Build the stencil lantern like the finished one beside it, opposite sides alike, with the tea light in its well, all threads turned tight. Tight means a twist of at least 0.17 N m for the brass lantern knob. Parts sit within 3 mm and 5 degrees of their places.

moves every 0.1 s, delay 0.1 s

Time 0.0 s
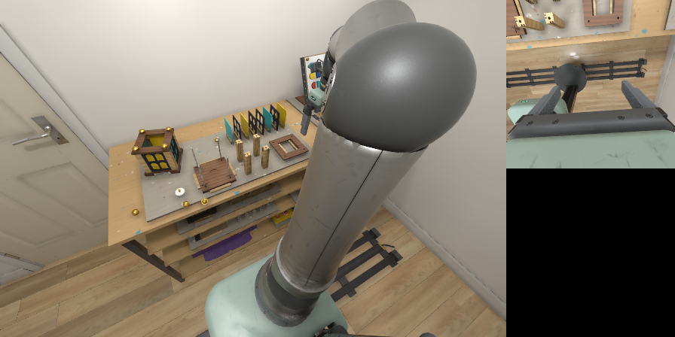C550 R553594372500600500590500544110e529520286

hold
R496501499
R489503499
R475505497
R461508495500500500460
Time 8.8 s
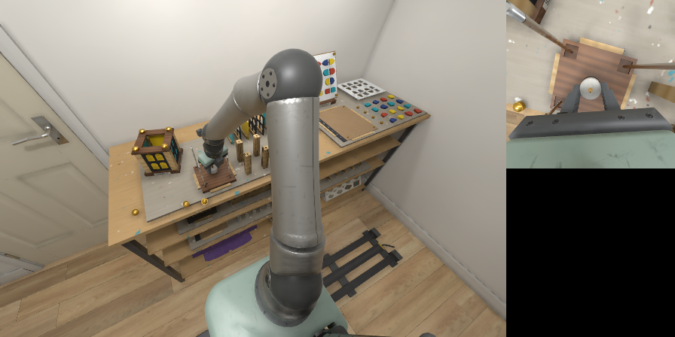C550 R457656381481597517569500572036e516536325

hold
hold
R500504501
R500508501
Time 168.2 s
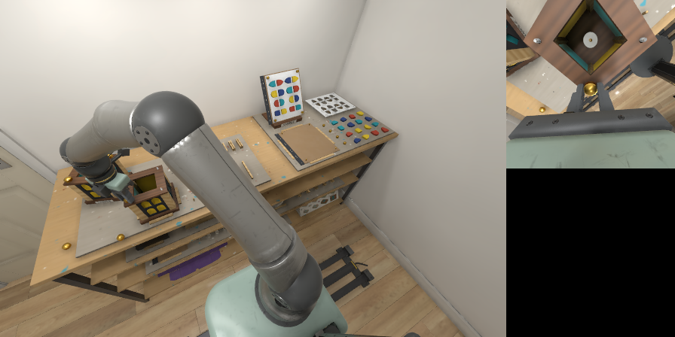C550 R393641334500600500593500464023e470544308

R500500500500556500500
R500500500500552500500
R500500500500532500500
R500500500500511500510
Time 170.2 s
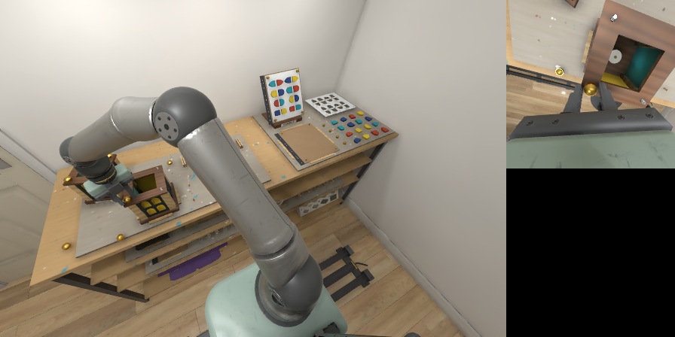C550 R392641334500600500560500580030e473546316

R500500500500446500500
R500500500500445500500e505508517
R500500500500445500500
R500501501500445500500
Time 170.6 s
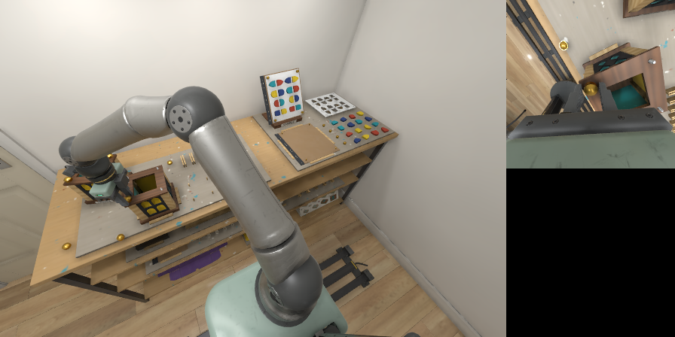C550 R393642334500600500471500596030e476550324

R500500500500446500500
R500500499500446500500
R500500500500445500500e505512516
R500500500500445500500
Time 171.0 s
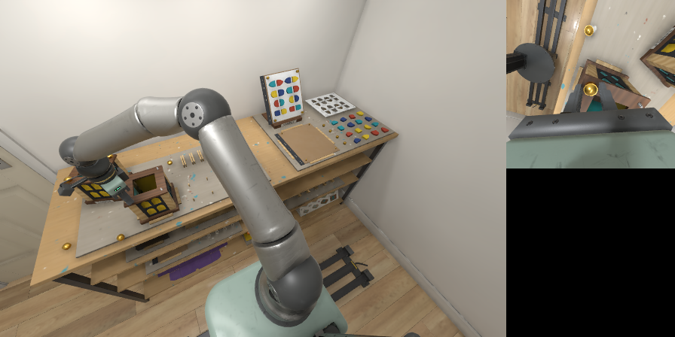C550 R393642334500600500409500542030e478554330

R500500500500446500500
R500500500500446500500
R500501500500445500500e504515515
R500500501500445500500
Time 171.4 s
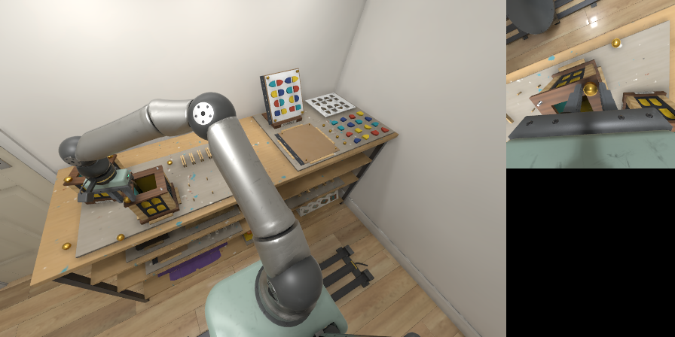C550 R393641334500600500408500461030e480560336

R500500500500446500500
R500500500500449500500
R500501500500468500500
R500500500500489500487
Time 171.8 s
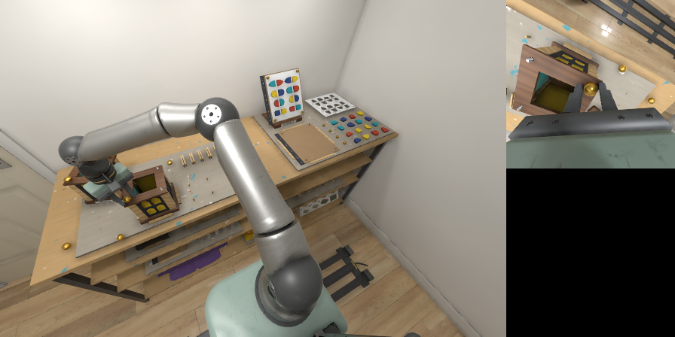C550 R393641334500600500453500412030e481564340

R500500499
R500500500
hold
R500500500500501500493
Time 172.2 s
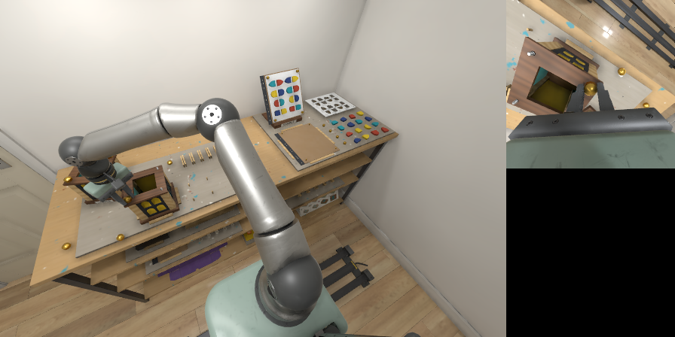C550 R393641334500600500455500411023e481565341

R500500500500501500504
hold
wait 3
R500500500500523500500e500497498
R500500500500546500500
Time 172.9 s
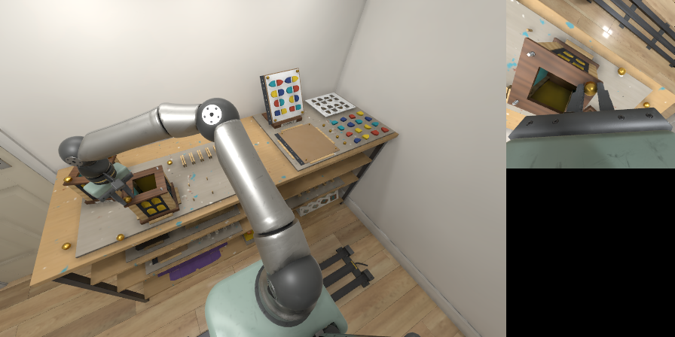C550 R393641334500600500450500414023e481564340

R500500500500553500500
R500500500500554500500
R500500500500554500500
R500500500500554500500e497488488
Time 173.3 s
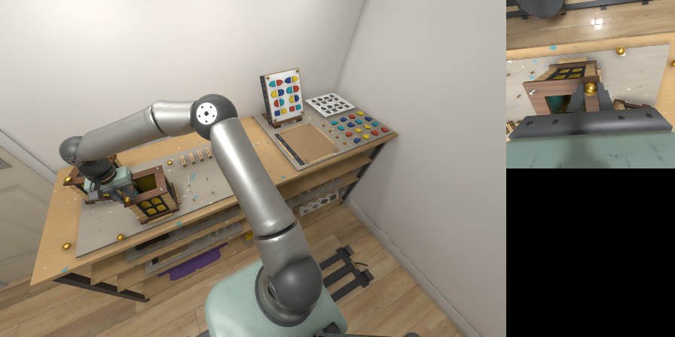C550 R393642334500600500403500477023e479558334

R500500500501555500500
R499500500501555500500
R499500500500554500500
R499500500500554500500e496492487
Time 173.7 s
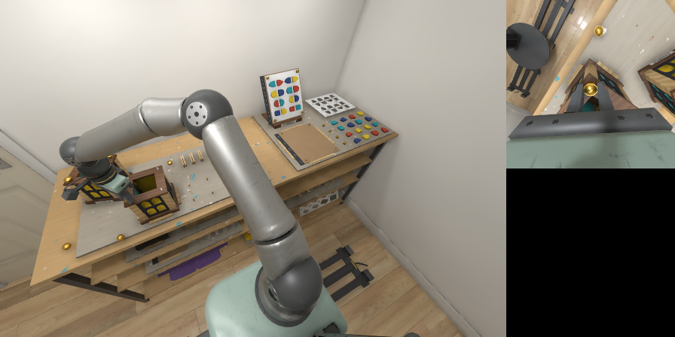C550 R393642334500600500417500556023e477553328

R499500500500554500500
R499500500500555500500
R499500500500555500500
R499500500500554500500
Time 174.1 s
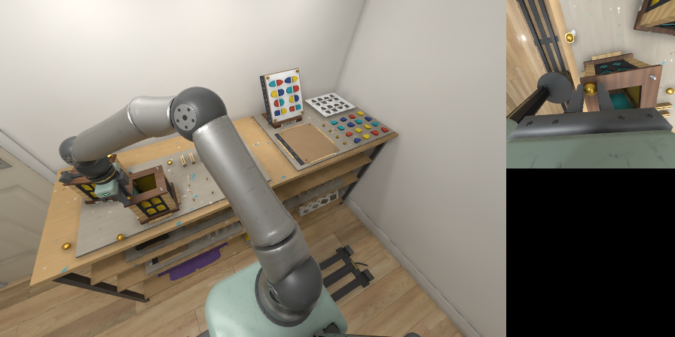C550 R393642334500600500475500597023e476550323

R499500500500554500500
R499500500501554500500e495494487
R499500500501554500500
R499500501500555500500
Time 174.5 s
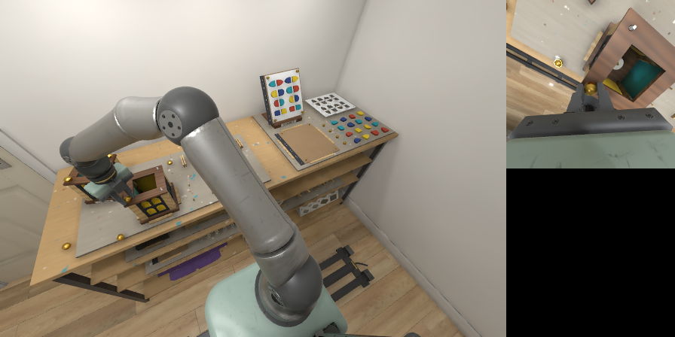C550 R393642334500600500563500578023e473546316

R499500501500555500500
R500500501500554500500
R500500501500554500500
R500500501500554500500
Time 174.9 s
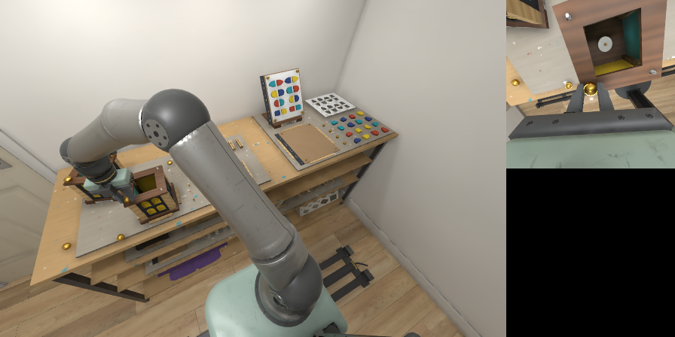C550 R393642334500600499599500516023e471545311

R500500501500555499500
R500500501500555499500e494498489
R500500501501554499500
R500500501501550500500
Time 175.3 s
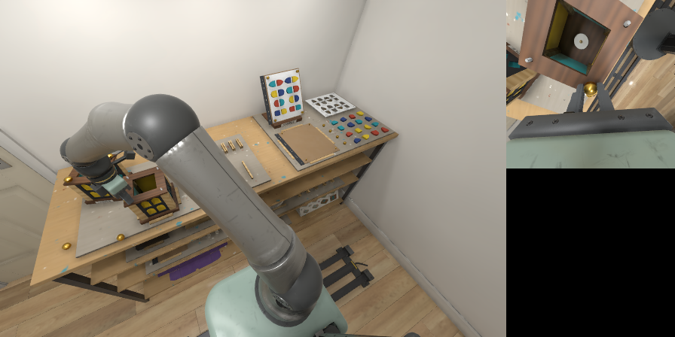C550 R392642334500600499578500438023e468543305

R500500501500531500500
R500500501500511500510
R500500500500502500507
R500500499500496500500
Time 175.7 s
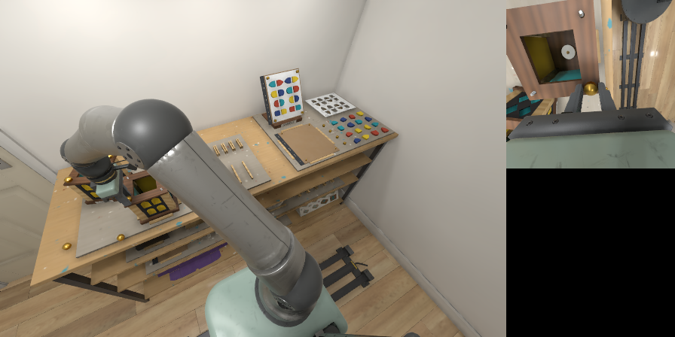C550 R392642334500600500540500408033e467543301

R500500499500476500500
R501500500500455500500
R501501500500446500500
R500501500500445500500
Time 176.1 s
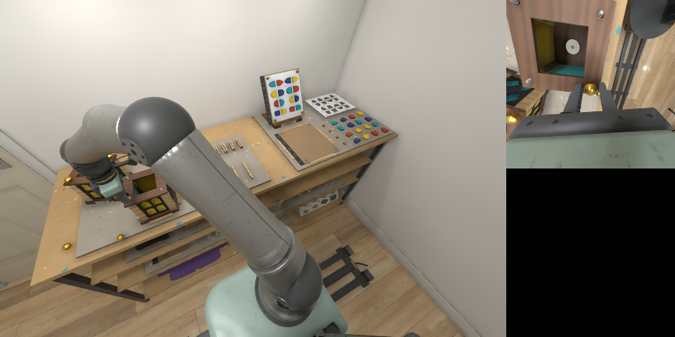C550 R393642334500600500576500435030e469543305

R500500500500444500500e507504517
R500500500500444500500
R500500500500445500500
R499500499500445500500
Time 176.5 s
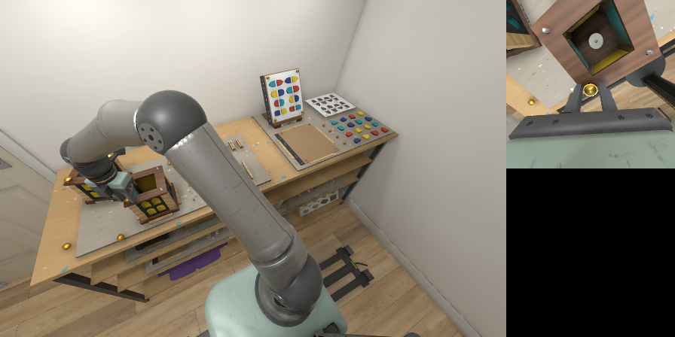C550 R393642334500600500600500504030e471544310

R500500500500445500500
R501500501500445500500
R500500500500444500500
R500500500500444500500e506508518
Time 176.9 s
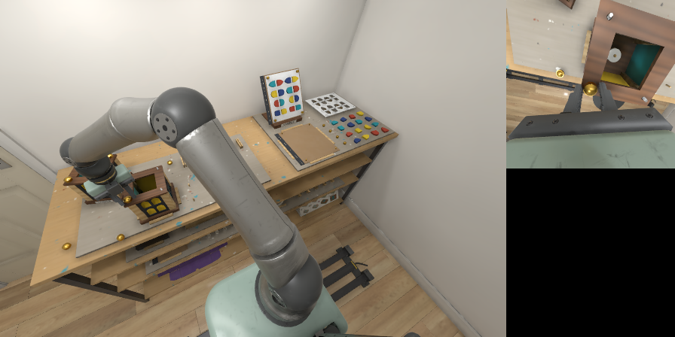C550 R393642334500600500564500577030e473546316

R500500500500445500500
R500500500500445500500
R500500499500445500500
R500500500500445499500
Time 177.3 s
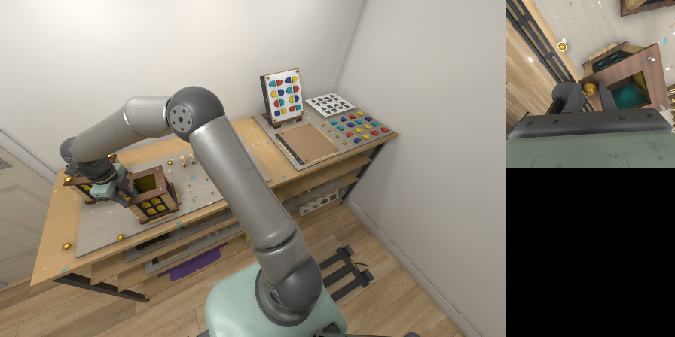C550 R393642334500600500485500599030e476549323

R500500500500445500500
R500501500500444500500e506512517
R500501500500444500500
R500500501500445500500
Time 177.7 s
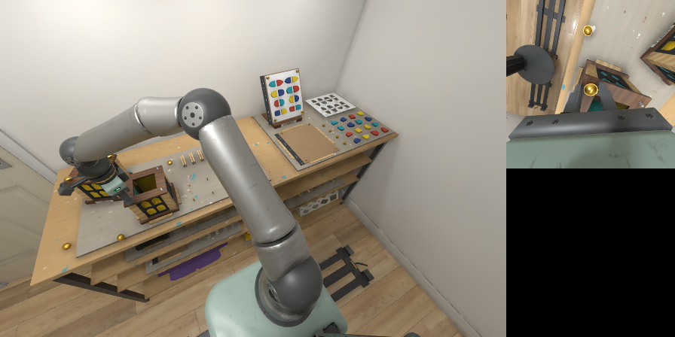C550 R393642334500600500416500554030e478554330

R500500500500445500500
R500500500500445500500e504514515
R500500500500445500500
R500500500500444500500
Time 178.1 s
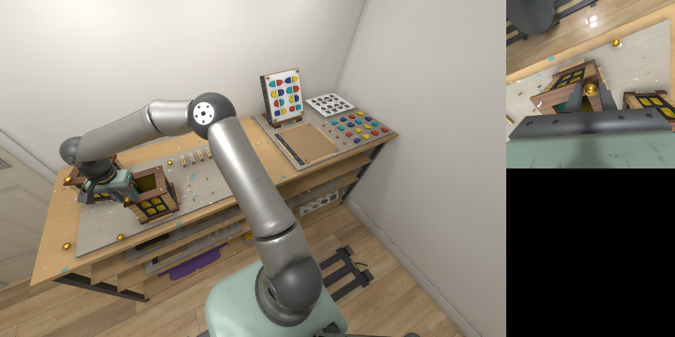C550 R393642334500600500407500463030e480561337

R500500499500444500500
R499500500500449500500e502515512
R500501500500468500500
R500501500500489500487
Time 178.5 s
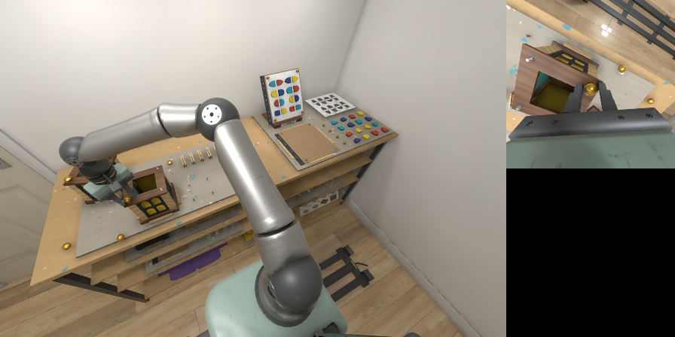C550 R392642334500600500460500408030e481566342

hold
hold
hold
R500499500500500500494
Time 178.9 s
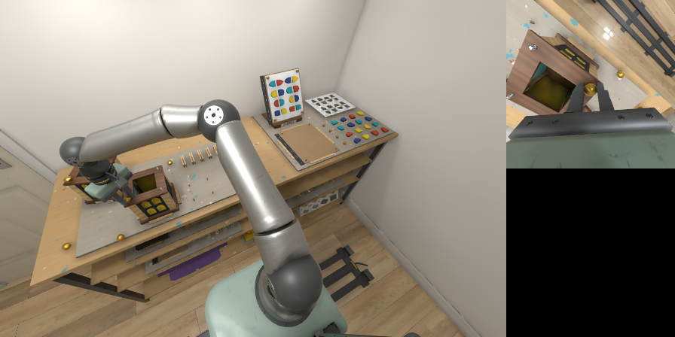C550 R393642334500600500464500407023e481566342

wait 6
R501499500500524500500
R501499500500547500500
R500499500500554500500
R500499500500555500500e497487488
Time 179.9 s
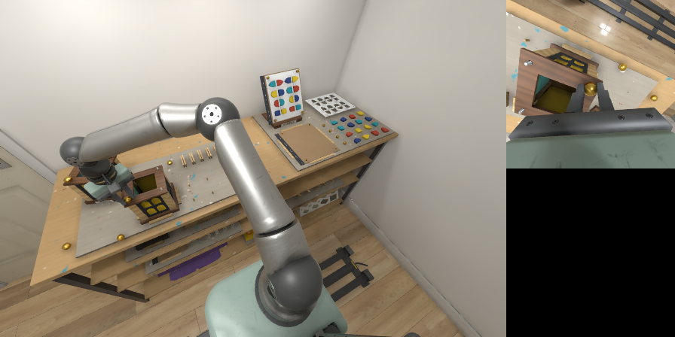C550 R393642334500600500426500432023e480561338

R500499500500556500500
R500499500500556500500
R500499500500555500500
R500499500500555500500e496489487
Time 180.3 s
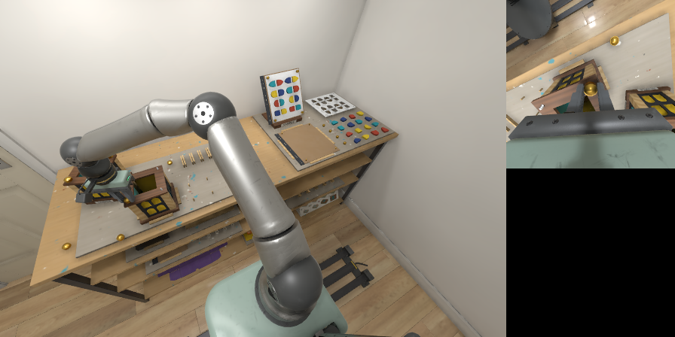C550 R393642334500600500400500500023e479557334

R500499500500555500500
R500499500500555500500
R500499500500556499500
R500499500500556499500
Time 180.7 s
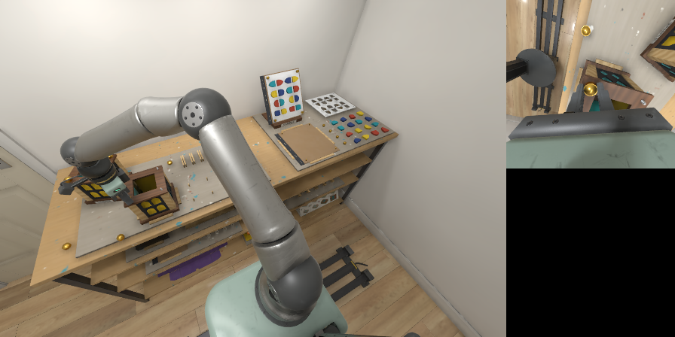C550 R393642334500600500441500581023e477551326

R500499500500555500500e495492487
R500499500500555500500
R500499500500555500500
R500499500500556500500
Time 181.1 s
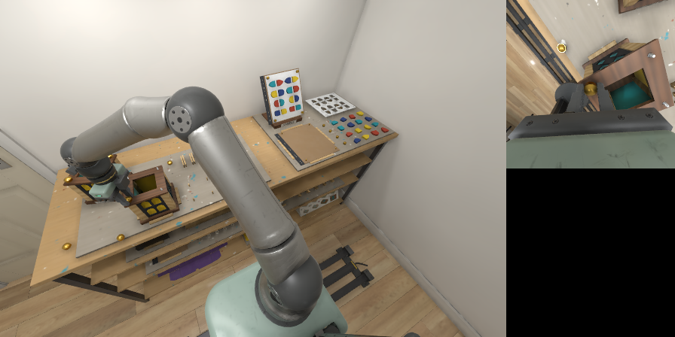C550 R393642334500600500522500598023e474548319

R500499501500556500500
R500499501500555500500
R500499501500555499500e495496488
R500499500500555499500
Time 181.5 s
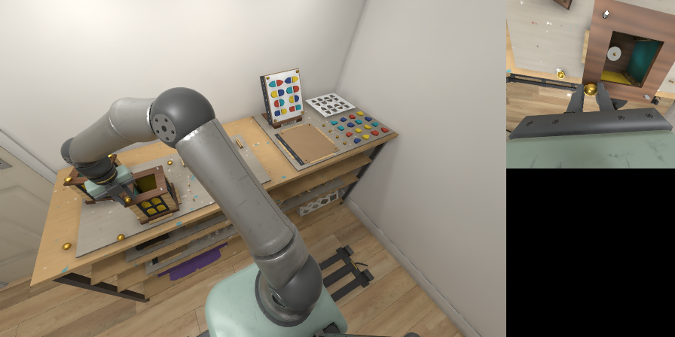C550 R393642334500600499587501549023e472545313

R500499500500555500500
R501499500501555500500
R501499501500556499500
R501499501500556500500
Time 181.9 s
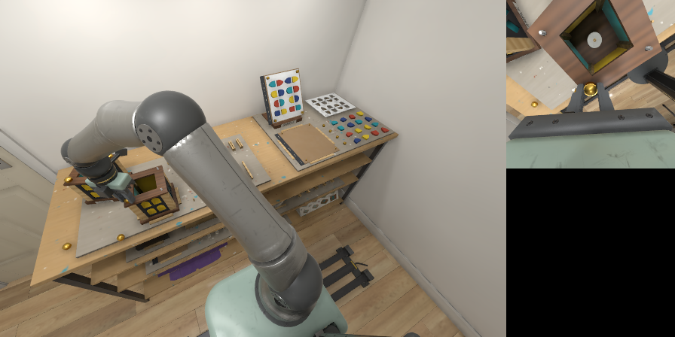C550 R393642334500600500594500467023e469544306

R500499501500555500500
R500499500500551499500e495500489
R500499500500532499500
R501499500501511500510
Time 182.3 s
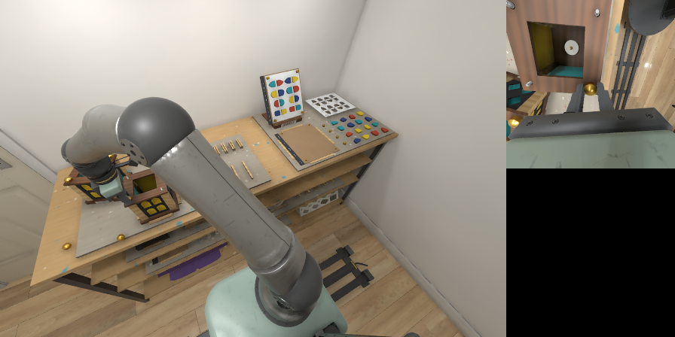C550 R393642334500600500544500410023e467543302

R500499500500502500507
R500499500
hold
R500500500500495500500
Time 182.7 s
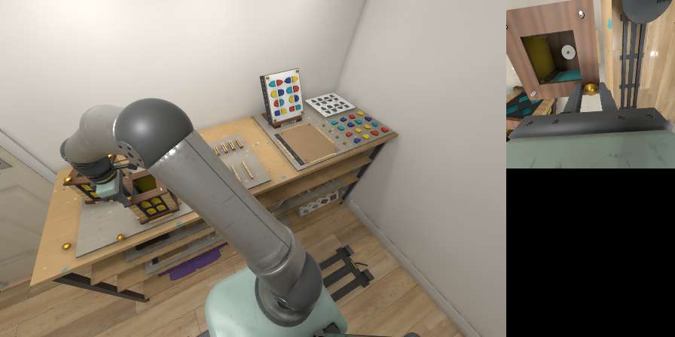C550 R393642334500600500540500409030e467543301

R500500500500476500500
R500500500500455500500
R501500500500446500500
R500500500500444500500
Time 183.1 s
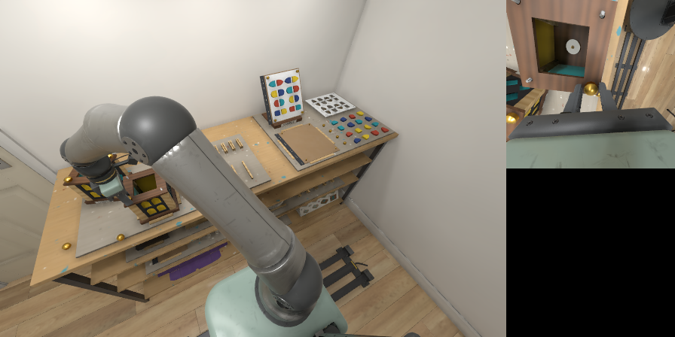C550 R393642334500600500577500436030e469543305

R500501500500444500500
R500501500500444500500e507504517
R500500500500444500500
R500499501500444500500
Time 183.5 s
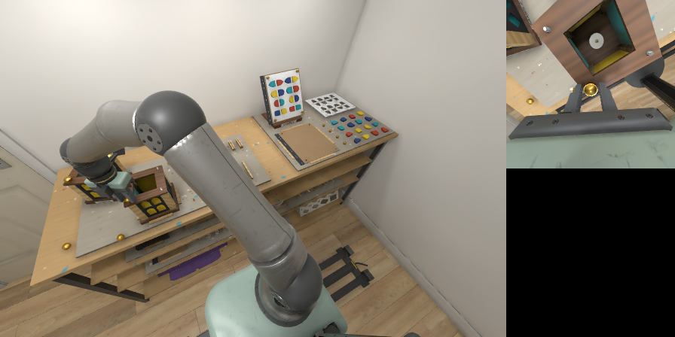C550 R393642334500600500599500516030e472545312

R500500500500444500500
R500500500500444500500
R500500500500444500500
R500500500500444500500e507508517
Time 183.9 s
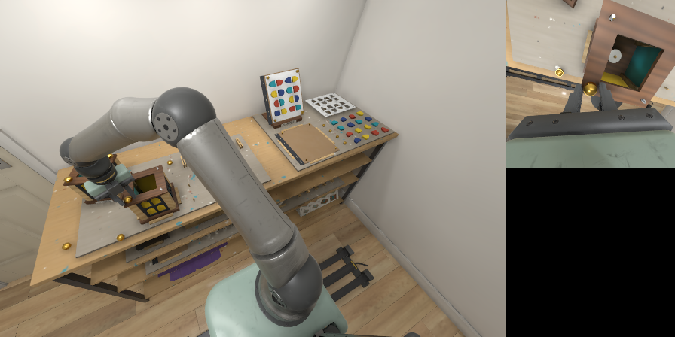C550 R393642334500600500552500585030e474547318

R500501500500444500500
R500500500500444500500
R500500499500444500500
R500500500500444500500
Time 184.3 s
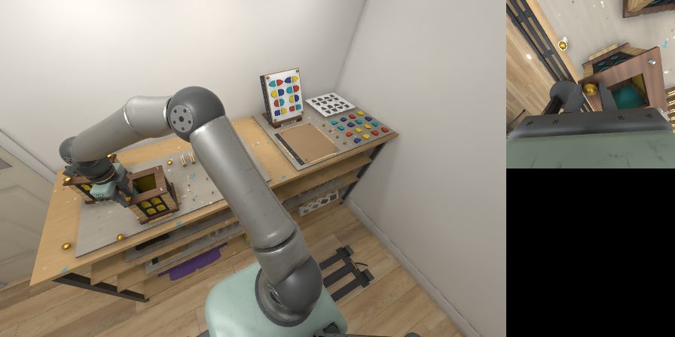C550 R393641334500600500470500595030e477550325

R500500501500444500500
R500500500500444500500e505512518
R500501500500444500500
R500501500500444500500
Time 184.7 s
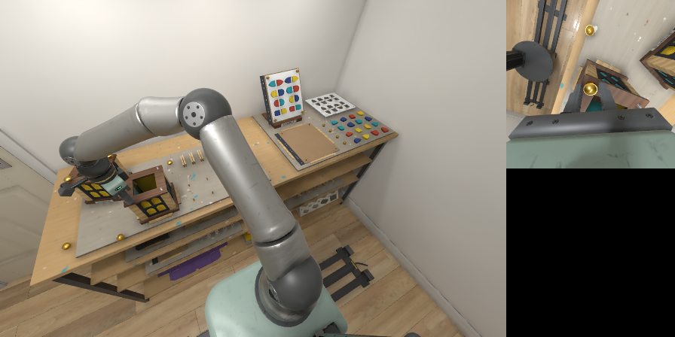C550 R393642334500600500413500549030e478554330

R500500499500444500500
R500500500500445500500
R500500501500445500500e504515515
R500500500500444500500
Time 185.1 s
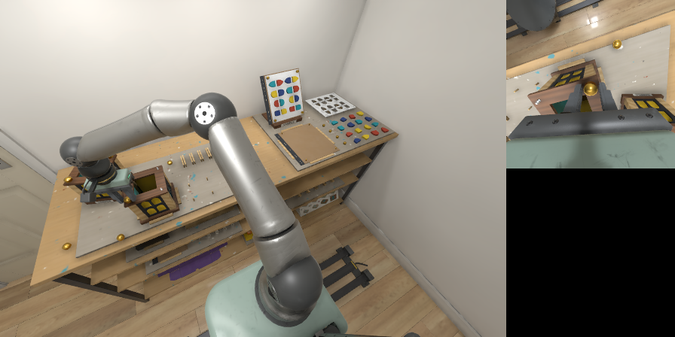C550 R393642334500600500406500467030e480559336

R500500500500444500500
R500500500500448500500
R500500500500468500500e502511508
R500500500500489500487
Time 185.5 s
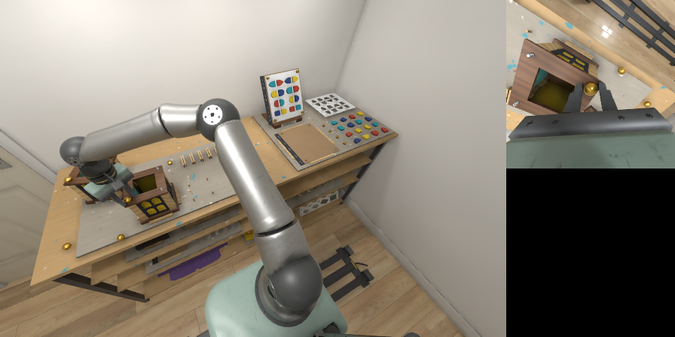C550 R393642334500600500461500408030e481566342

R500500500500498500500
hold
hold
hold
R500500500500500500493
R500500500500500500504
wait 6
R500501500
hold
hold
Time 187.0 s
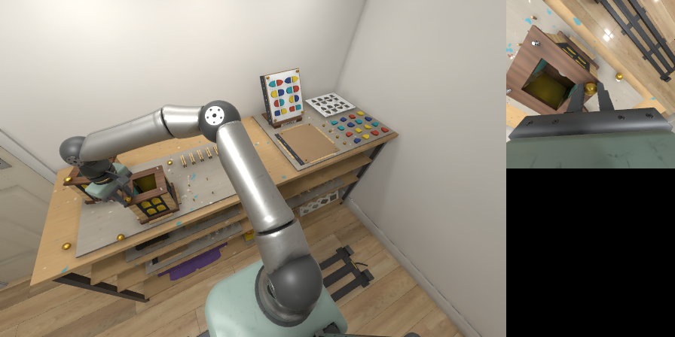C550 R392642334500600500470500404023e481567343

R500502500500525500500
R500502500500549500500
R500502500500557500500
R501502500500558500500e497486487
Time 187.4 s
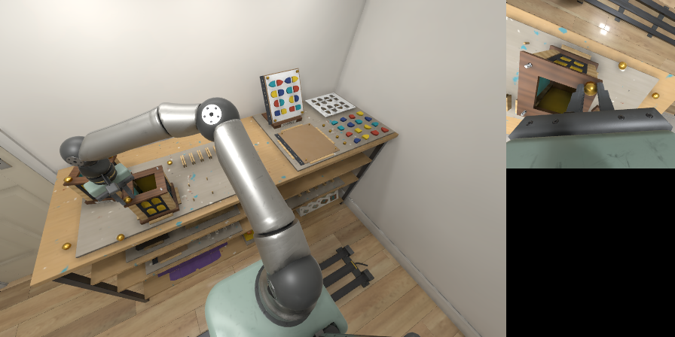C550 R392642334500600500423500436023e480562339

R501502500500559500500
R500502500500559499500
R500502500500559499500e494488486
R500502500500558499500
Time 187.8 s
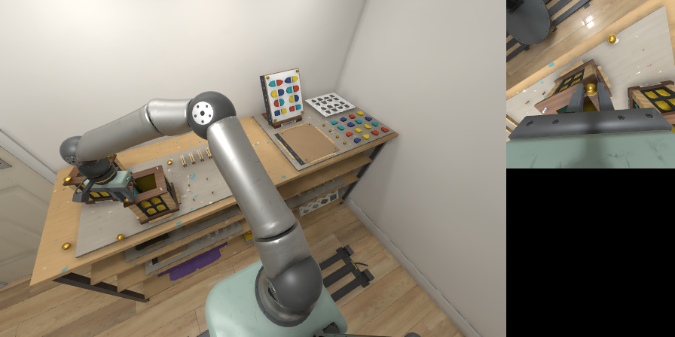C550 R392642334500600500400500509023e479557334

R501502500500558499500
R501502500500559499500
R501502500500559499500
R500501500500558499500e494492486
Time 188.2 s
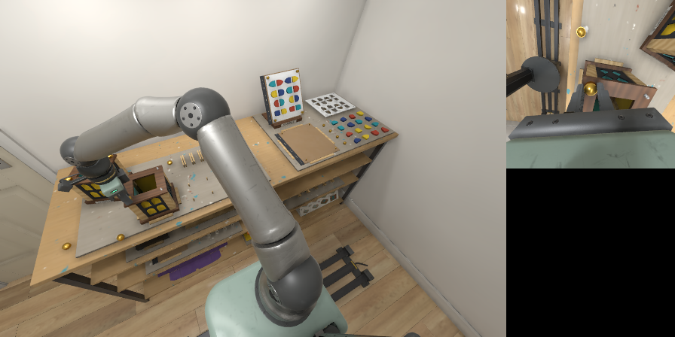C550 R393642334500600500444500583023e477552327

R500501500500558499500
R500501500500558500500
R500501500500558500500
R500502500500558499500
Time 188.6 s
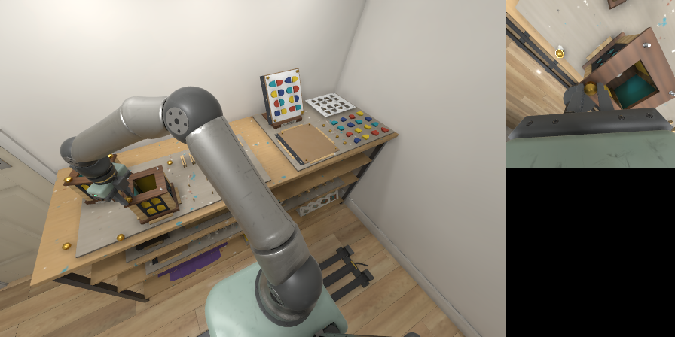C550 R393642334500600500538500592023e474547319

R500501500500558499500
R500501500500558500500e495495487
R500501500501558500500
R500501500500554500500
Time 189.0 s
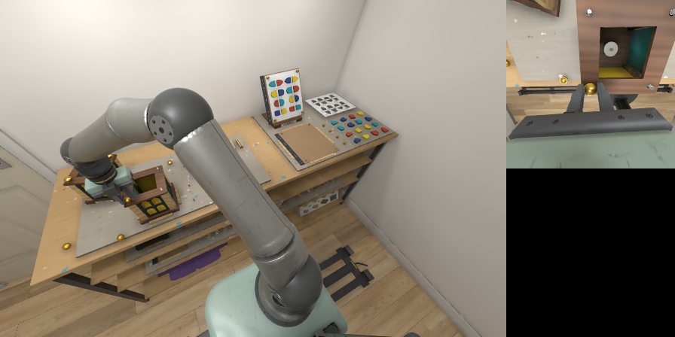C550 R393642334500600500592500540023e472546314

R500501500500535500500
R500501500500513500490
R500501500500503500490
hold
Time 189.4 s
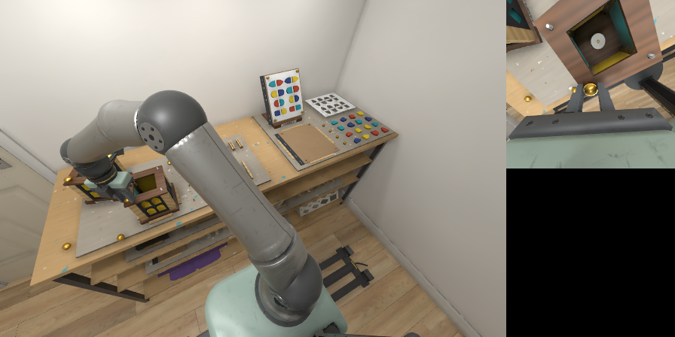C550 R393642334500600500600500499024e470544310

R500501500500500500500
hold
hold
R500501500500500500510
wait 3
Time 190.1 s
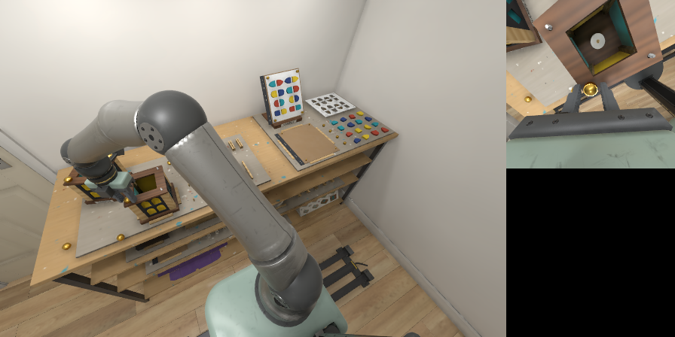C550 R393642334500600500600500499034e470544310

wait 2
R500493500
R500486500500498500500
R498477497500489500500
R493474492500479500503
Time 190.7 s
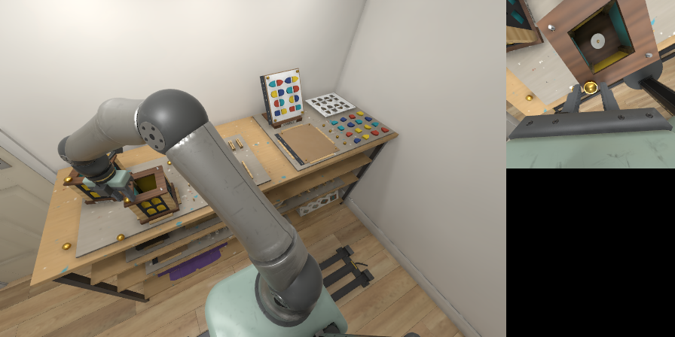C550 R393639334500600500600500500034e471543309

R486486483500470500500
R480503475500462500500
R477520473500455499500
R477531474500450500500e480523511
